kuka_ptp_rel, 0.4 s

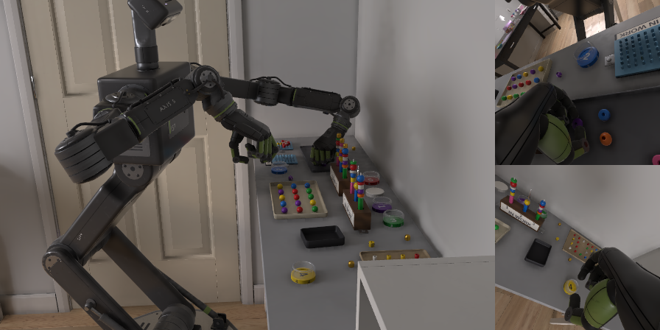R joints 82 80 -57 132 81 -82 43, 391 -285 238, 0 1 -100, 99 16 0, 13, tips 17 27 106, 18 67 107, 7 44 74, -10 40 66, -21 39 60. L joints 69 44 -74 51 107 -105 -127, 476 354 11, 1 0 -100, 70 72 1, 5, tips 18 -31 107, 18 -60 108, 6 -44 71, -10 -41 63, -21 -39 58. Torso joints 373. Base. Camera 673 -1431 660, -24 91 -34, 97 24 -4

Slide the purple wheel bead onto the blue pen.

R: GRIP(13.1)
L: PTP_REL {A1 4.80, A2 3.45, A3 3.85, A4 5.85, A5 2.50, A6 -4.69, A7 10.24}
L: GRIP(3.4)
